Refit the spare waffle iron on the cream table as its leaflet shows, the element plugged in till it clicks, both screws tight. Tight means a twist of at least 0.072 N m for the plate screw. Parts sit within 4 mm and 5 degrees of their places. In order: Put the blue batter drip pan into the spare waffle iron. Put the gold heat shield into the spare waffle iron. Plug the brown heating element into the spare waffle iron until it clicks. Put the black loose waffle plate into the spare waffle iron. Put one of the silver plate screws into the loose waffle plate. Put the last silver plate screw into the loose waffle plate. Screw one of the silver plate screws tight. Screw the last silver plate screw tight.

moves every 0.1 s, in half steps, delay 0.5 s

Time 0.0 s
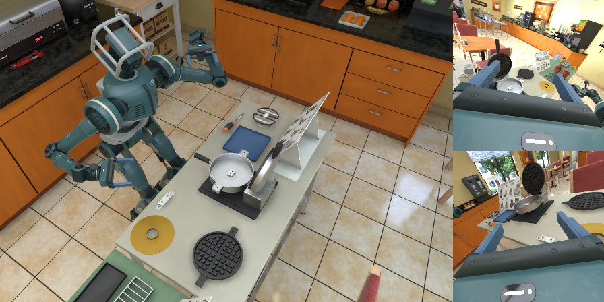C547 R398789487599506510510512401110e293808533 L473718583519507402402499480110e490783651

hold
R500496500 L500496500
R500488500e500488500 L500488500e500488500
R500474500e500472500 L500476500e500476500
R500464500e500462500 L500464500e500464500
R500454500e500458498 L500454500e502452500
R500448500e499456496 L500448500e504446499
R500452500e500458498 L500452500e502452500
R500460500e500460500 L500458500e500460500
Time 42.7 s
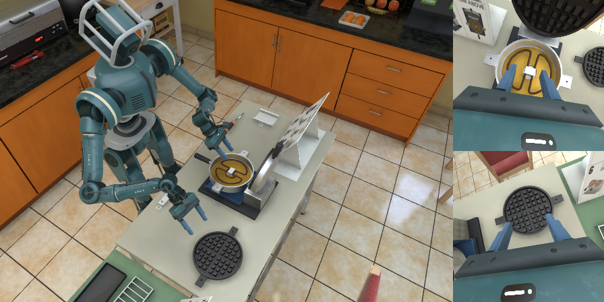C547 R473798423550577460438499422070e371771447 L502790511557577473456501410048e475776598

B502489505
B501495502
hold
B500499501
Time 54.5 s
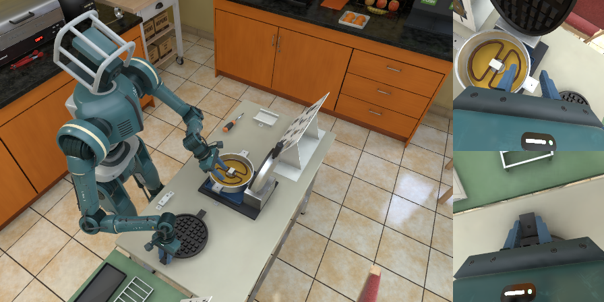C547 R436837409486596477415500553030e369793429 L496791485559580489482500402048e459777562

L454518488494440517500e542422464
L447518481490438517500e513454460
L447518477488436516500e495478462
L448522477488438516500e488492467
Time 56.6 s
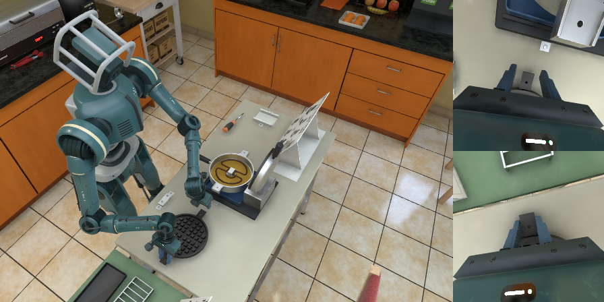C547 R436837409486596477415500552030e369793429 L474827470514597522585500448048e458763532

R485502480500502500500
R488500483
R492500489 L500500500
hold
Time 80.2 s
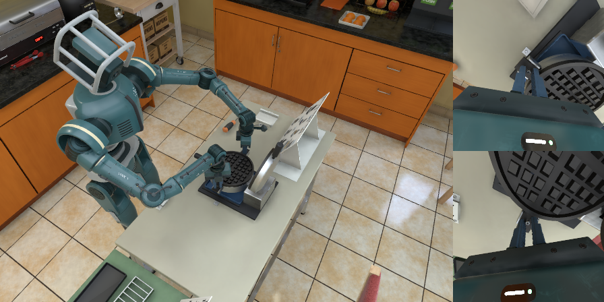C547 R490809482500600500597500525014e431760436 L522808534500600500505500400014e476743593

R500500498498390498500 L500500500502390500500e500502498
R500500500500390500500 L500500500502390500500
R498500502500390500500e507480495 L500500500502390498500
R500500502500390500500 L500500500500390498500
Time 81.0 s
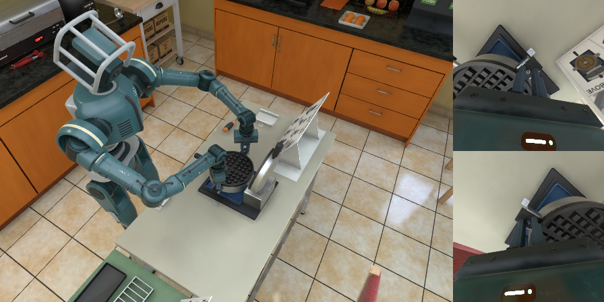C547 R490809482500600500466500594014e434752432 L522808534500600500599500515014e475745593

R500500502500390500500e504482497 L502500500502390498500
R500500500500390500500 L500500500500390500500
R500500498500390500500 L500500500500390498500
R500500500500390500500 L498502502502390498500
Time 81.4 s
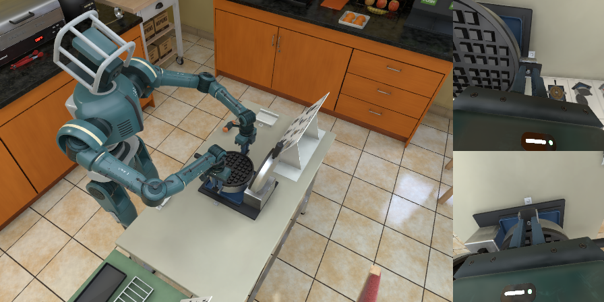C547 R490809482500600500408500538014e435749431 L522808534500600499555501584014e474748593

R500500500500390500500 L500500500502390498500e498508498
R500500502500390500500 L500500500502390498500
R500500500500392500500 L500498500500390498500
R500500500500392498500e504484497 L500500500500390500500
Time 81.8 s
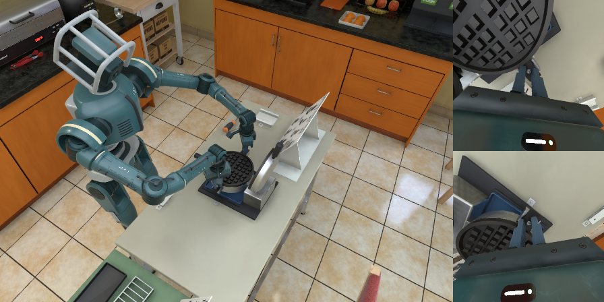C547 R490809482500600500410500457014e436745431 L522808534500600499475501597014e474749592

R500500500500390498500 L500500500500390498500
R498500502500398500500 L500500498502398498500e497508496
R500498500500436500500 L500500500502436500500
L500500500500478500500
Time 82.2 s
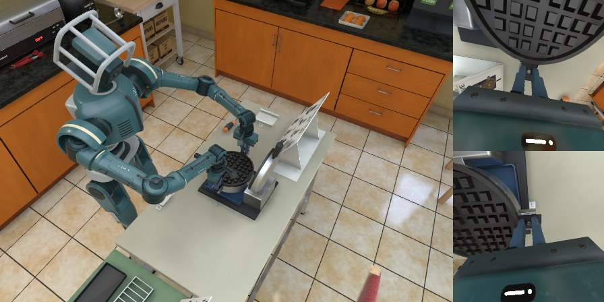C547 R490809482499600500471500404014e436744431 L522808534500600500411500546014e473752592

hold
hold
R500500500500520500486 L500500500500520500486
R500502500500544500500 L500500500500544500500
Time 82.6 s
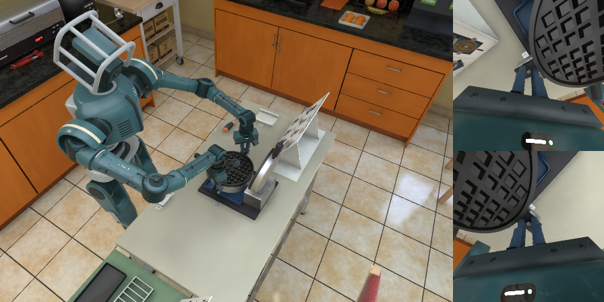C547 R490809482500600500545500411014e437741431 L522808534500600500404500471014e472755591

R500502500500572500500 L500500500500572500500
R500500500500596500500 L500500500500596502500
R500500500500608500500e498506500 L500500500498608502500
R500500500500610502500 L500500500498610502500
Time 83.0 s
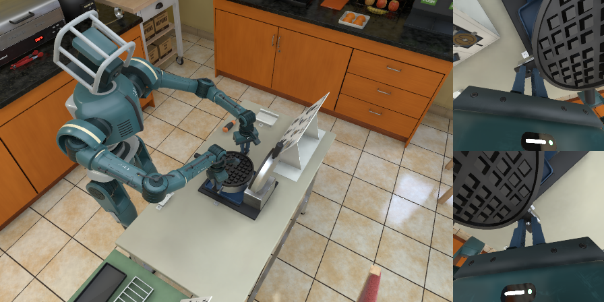C547 R490808482500600500547500412014e437741431 L522808534500600500405500469013e472755591

R500500500502610500500 L500500500500610502500e506482503
R500500500502610500500 L500500500500610502500
R500500502500610500500e498508502 L500500500498610502500
R500500502500612500500 L500500500498610502500
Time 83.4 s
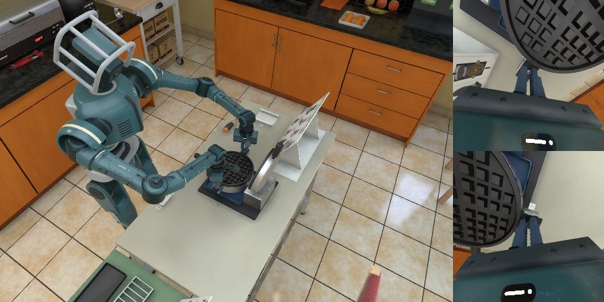C547 R490809482500600500489500401008e437743431 L522808534500600500404500528008e472754591

R502500502500610500500 L500500500500612502500
R502500502502610500500e498510502 L500500500500612502500
R502500502502610500500 L500500500498610502500
R502500502502610500500 L500500500498610502500e504486501
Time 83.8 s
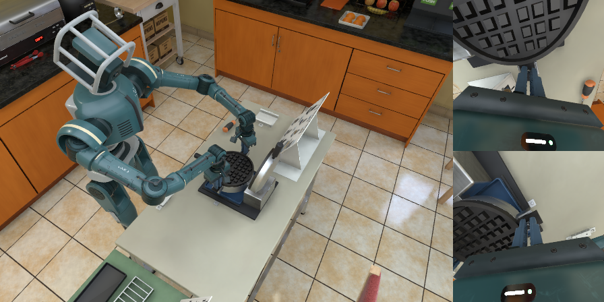C547 R490809482500600500419500442008e436745431 L522808534500600500457500590008e473751592

R502500502502610500500 L500500500500610502500
R504500501500610500500 L500500500500610502500
R504500501500612500500 L500500500500610502500
R504500501502612498500e496512503 L500500502498610502500
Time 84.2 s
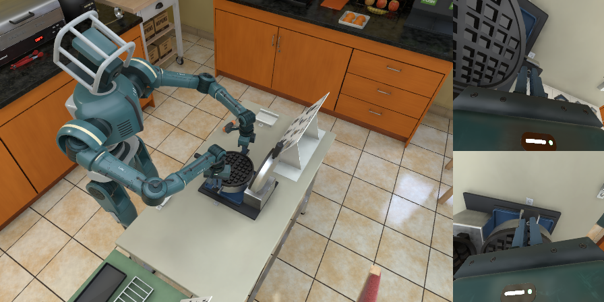C547 R490809482500600500402500522008e435747431 L522808534500600500539500592008e474749593

R504500501502610498500 L500500502498610502500
R504500499500610498500 L500500502500610502500
R504500499500610498500 L500500502500610502500e504484501
R504500499500610498500 L500500500500610502500
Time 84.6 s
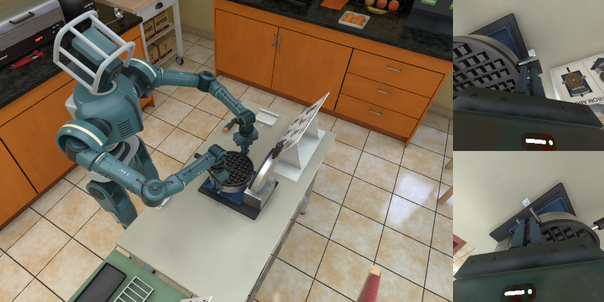C547 R490809482499600500451500587008e435750432 L522808534500600500594500533008e475746593

R506500499502610498500e495514505 L502500502500610502500
R506500499502610498500 L502500502498610502500
R504500499500612498500 L502500500498610500500
R504500497500612500500 L502500500498610500500
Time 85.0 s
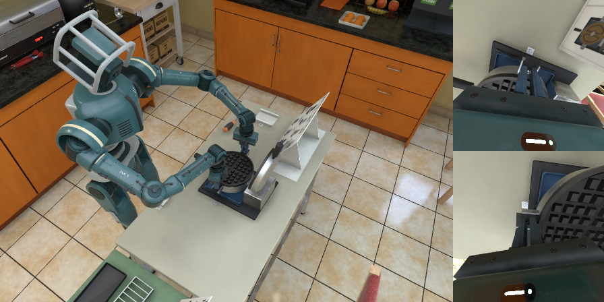C547 R490809482499600500532501595008e433754433 L522808534500600500588500452008e475745593

R504498497502610500500e495516509 L502500500498610500500
R504498497500602498500 L502500500500602500500
R504498497500564498500 L502500500500564500500
R504498497500524498500 L502500500500524500500
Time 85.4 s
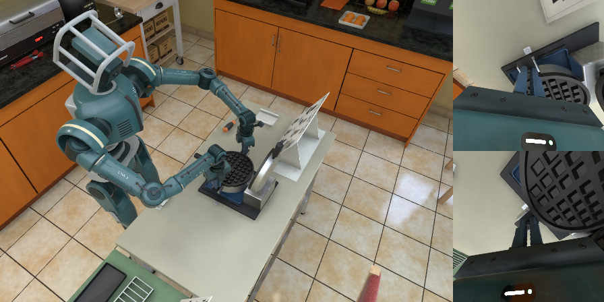C547 R490809482499600500592500540008e432758435 L522808534500600500523500403008e476743593

hold
hold
R500500500500500500500
hold
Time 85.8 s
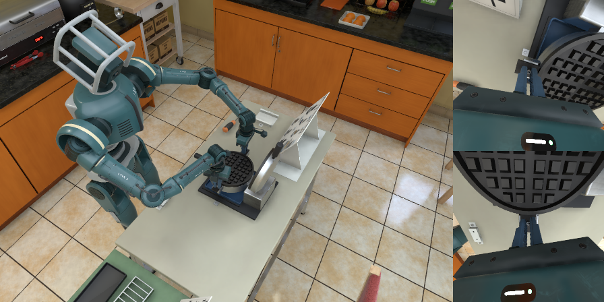C547 R490809482500600500594500465008e431762437 L522808534500600500449500414008e476742593

hold
hold
R502500498498478500510 L502500500500480500510
R504498497498454500506 L502500500500456498506
R502498498500426500500 L500500500500426498500
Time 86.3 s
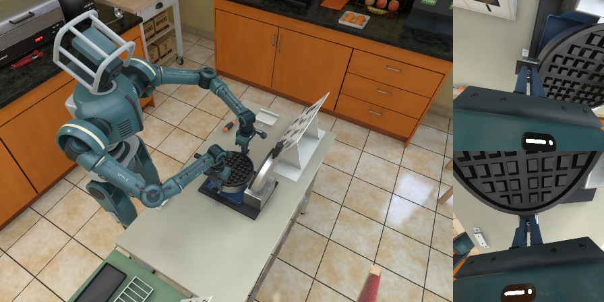C547 R490809482500600501592500460008e430763437 L522808534500600500445500416008e476742593

R500500500500404500500 L498500500500402500500
R500502500500392500500 L498500498500392500500
R500502500500390500500e508476487 L501500496502390498500e500502498
R500500500500390500500 L500502498502390498500
R498498502500390500500 L500500500502390498500
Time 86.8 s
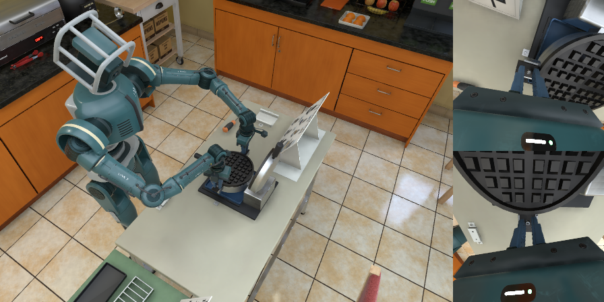C547 R490809482500600500597500476014e431762437 L522808534500600500459500409018e476742593

R500500502500390500500 L498500502500390500500
R500500500500390500500 L500500500500390500500
R500500498500390500500e505478491 L500500500502390498500e500504498
R500500500500390500500 L500500500502390498500
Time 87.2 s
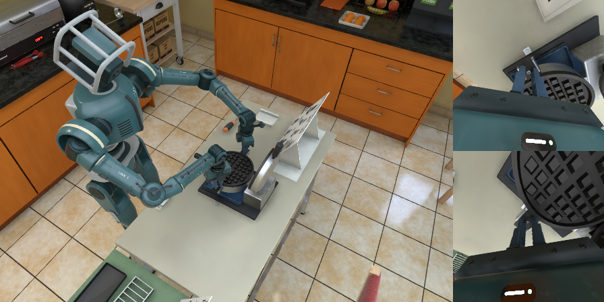C547 R490809482500600500586500551014e432758435 L522808534500600500535500406014e475744593

R500500502500390498500 L500500500500390498500
R500500500500390498500 L500502500500390500500
R500500498498390500500 L500500498502390500500
R500500500498388500500 L500500500502390500500e500504498
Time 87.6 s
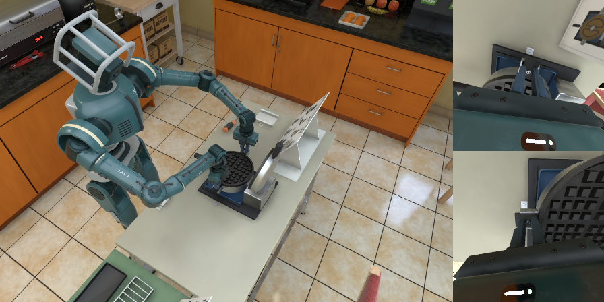C547 R490809482500600500520500598014e433754433 L522808534500600499593500463014e475746593

R500500502500388500500 L500500500500390498500
R500500500500390500500e505480495 L500498502502390498500
R500500500500390500500 L500500500502388498500
R500498500500390500500 L500500500502388498500
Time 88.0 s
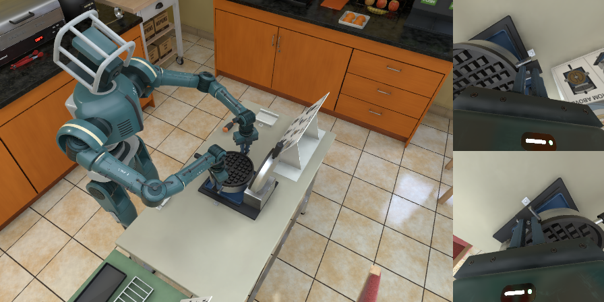C547 R490809482500600500441500580014e434750432 L522808534500600499589500545014e474748593

R498500500500390500500 L498500500500390498500
R500500500500390498500 L500500500500390498500e496508499
R500500502500390500500 L500502500500390500500
R500500500500390500500 L500500500502390498500
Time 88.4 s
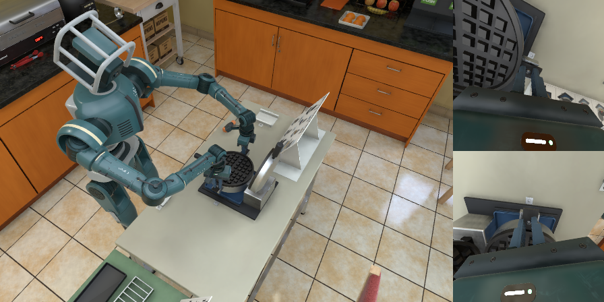C547 R490809482500600500400500509014e435747431 L522808534500600500527500596014e474749592

R500502500500390500500 L500502500502390498500
R500500498500390498500e504486497 L500500498500390498500e497510496
R500498500500390498500 L500500500500390498500
R498500502500396500500 L500500502502398498500
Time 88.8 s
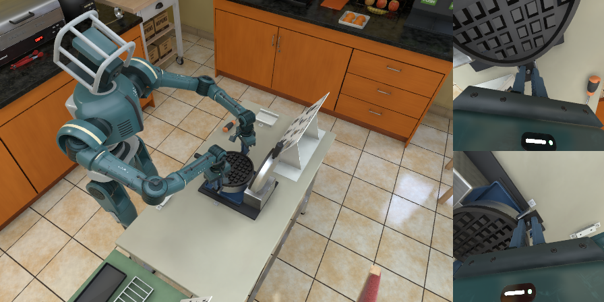C547 R490809482500600500426500432014e436745431 L522808534500600500446500584014e473752592

R500500500500434500500 L500500500502436500500
L500500500500478500500
L500500500
hold
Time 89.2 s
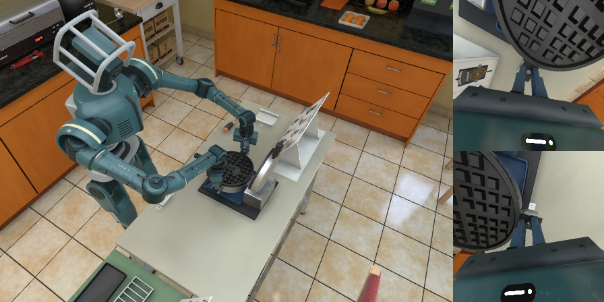C547 R490809482500600500501500400014e437742431 L522808534500600500401500516014e472755591

R500500500500504500486 L500500500500504500486
R500500500500520500500 L500500500500520500500
R500500500500542500500 L500500500500542500500
R500500500500572500500 L500500500500572502500
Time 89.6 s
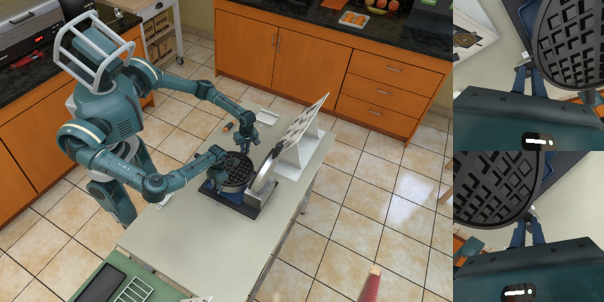C547 R490809482500600500549500413014e437741431 L522808534500600500405500467014e471757590

R500500500500596500500e500502502 L500500500500596502500e509482505
R500500500500608500500 L500500500498608502500
R500500500500610500500 L500500500498610502500
R500500500500610500500 L500500500498610502500
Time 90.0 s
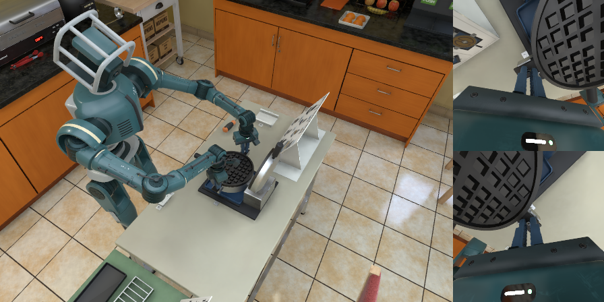C547 R490809482500600500543500410009e437741431 L522808534500600500404500474008e471757590

R500500500500610500500e498508502 L500500500500610502500
R500500500502610500500 L500500500500610502500
R502500502502610500500 L500500500500610502500
R502500502500610502500 L500500500498610502500e506484503
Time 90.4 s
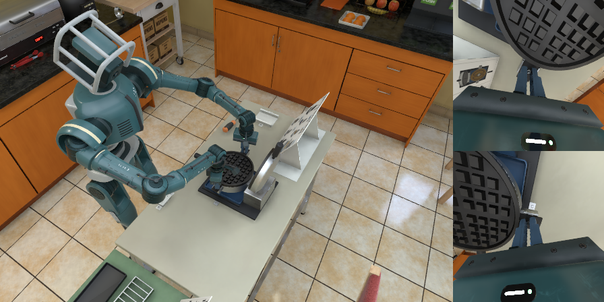C547 R490809482500600500478500402008e437743431 L522808534500600500408500539008e472754591

R502500502500610500500e498508502 L500500500498610502500
R502500502502610500500 L500500500500610502500
R502500502502610500500 L500500500500610502500
R502500502500612500500 L500500500498610502500
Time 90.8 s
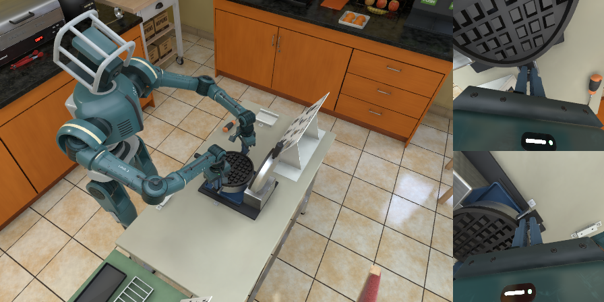C547 R490809482500600500413500451008e436745431 L522808534500600500467500594008e473752592

R502500502500612498500e496510503 L500500502498610502500
R504500501502610498500 L500500502500610502500
R504500501502610500500 L500500502500610502500
R504500499502610500500 L500500502500610502500e504486501
